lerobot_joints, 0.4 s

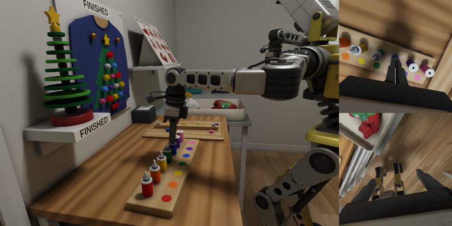R joints 115 48 -87 126 -63 97 -99, 306 -151 245, 0 0 -100, 0 -100 0, 110. L joints 102 113 -99 95 -98 85 -154, 239 628 91, 9 9 -99, 69 -73 0, 5. Torso joints 381. Base. Camera -279 989 356, 80 -54 -27, -58 -82 -5
{"right_j1.pos": 115.4, "right_j2.pos": 47.6, "right_j3.pos": -86.6, "right_j4.pos": 126.3, "right_j5.pos": -62.9, "right_j6.pos": 97.3, "right_j7.pos": -99.1, "right_grip.pos": 100, "left_j1.pos": 101.5, "left_j2.pos": 113.2, "left_j3.pos": -99.4, "left_j4.pos": 95.1, "left_j5.pos": -97.5, "left_j6.pos": 85.4, "left_j7.pos": -154.4, "left_grip.pos": 4, "t1.pos": 380.5, "forward.pos": 0.0, "left.pos": 0.0, "turn_left.pos": 0.0}

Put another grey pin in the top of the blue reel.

{"right_j1.pos": 115.4, "right_j2.pos": 47.7, "right_j3.pos": -86.6, "right_j4.pos": 126.3, "right_j5.pos": -62.9, "right_j6.pos": 97.4, "right_j7.pos": -99.1, "right_grip.pos": 100, "left_j1.pos": 101.5, "left_j2.pos": 113.3, "left_j3.pos": -99.5, "left_j4.pos": 95.2, "left_j5.pos": -97.6, "left_j6.pos": 85.2, "left_j7.pos": -154.4, "left_grip.pos": 17, "t1.pos": 380.4, "forward.pos": -0.1, "left.pos": 0.0, "turn_left.pos": 0.0}
